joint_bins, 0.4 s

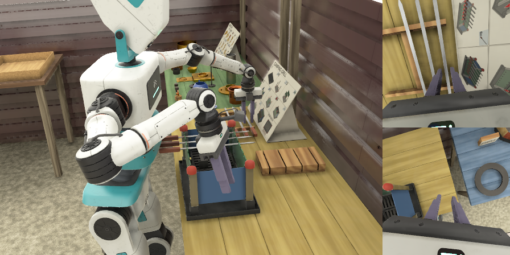R joints 105 78 -88 124 -88 92 58, 405 -340 274, 24 0 -97, -20 -98 -5, 34. L joints 83 60 -120 41 -64 65 78, 461 629 28, 0 0 -100, 98 21 0, 27. Torso joints 393. Base. Camera 461 -1336 920, -13 90 -43, 99 12 -6

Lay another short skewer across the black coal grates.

128 128 128 128 128 128 128 67 128 128 128 128 128 128 128 0 128 128 128 128
